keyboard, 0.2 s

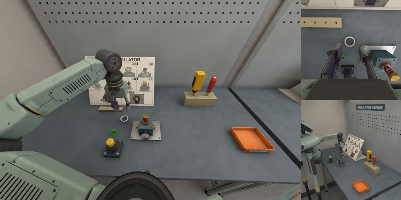R -145 385 363, 0 100 1, 100 0 -2, 46. Base. Camera 483, 0 67 74, 100 0 0

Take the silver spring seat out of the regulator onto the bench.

> d24 r33 s14
